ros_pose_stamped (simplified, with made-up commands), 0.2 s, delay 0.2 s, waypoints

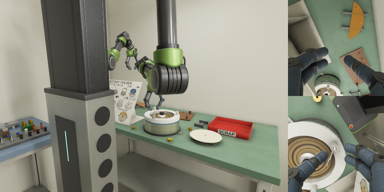R 305 -43 156, -6 3 -100, -86 51 6, 28, tips 0 -23 146, 12 22 147, -12 22 147. L 611 359 353, 0 0 -100, 91 -42 0, 27, tips 0 22 145, 12 -22 147, -12 -21 147. Base. Camera -461 -539 409, 79 58 -20, 59 -81 -1
right_pose: {position: {x: 0.3053, y: -0.0431, z: 0.1560}, orientation: {x: 0.493, y: -0.869, z: -0.028, w: 0.016}}
right_gripper: {position: 0.0283}
right_thumb: {thumb_x: 0.0000, thumb_y: -0.0234, thumb_z: 0.1458}
right_index: {index_x: 0.0115, index_y: 0.0220, index_z: 0.1465}
right_middle: {middle_x: -0.0115, middle_y: 0.0220, middle_z: 0.1469}
left_pose: {position: {x: 0.6111, y: 0.3594, z: 0.3527}, orientation: {x: -0.841, y: -0.540, z: -0.001, w: 0.001}}
left_gripper: {position: 0.0268}
left_thumb: {thumb_x: 0.0000, thumb_y: 0.0225, thumb_z: 0.1454}
left_index: {index_x: 0.0115, index_y: -0.0217, index_z: 0.1470}
left_middle: {middle_x: -0.0115, middle_y: -0.0211, middle_z: 0.1470}
base: {forward: 0.0000, left: 0.0000, turn_left: 0.000}

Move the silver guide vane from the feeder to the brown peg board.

right_pose: {position: {x: 0.3069, y: -0.0427, z: 0.1406}, orientation: {x: 0.494, y: -0.869, z: -0.028, w: 0.016}}
right_thumb: {thumb_x: 0.0000, thumb_y: -0.0243, thumb_z: 0.1459}
right_index: {index_x: 0.0115, index_y: 0.0225, index_z: 0.1465}
right_middle: {middle_x: -0.0115, middle_y: 0.0228, middle_z: 0.1470}
left_pose: {position: {x: 0.6117, y: 0.3591, z: 0.3525}, orientation: {x: -0.843, y: -0.538, z: 0.003, w: -0.001}}
left_gripper: {position: 0.0265}
left_thumb: {thumb_x: 0.0000, thumb_y: 0.0228, thumb_z: 0.1458}
left_middle: {middle_x: -0.0115, middle_y: -0.0210, middle_z: 0.1471}
base: {forward: 0.0007, left: 0.0001, turn_left: 0.000}
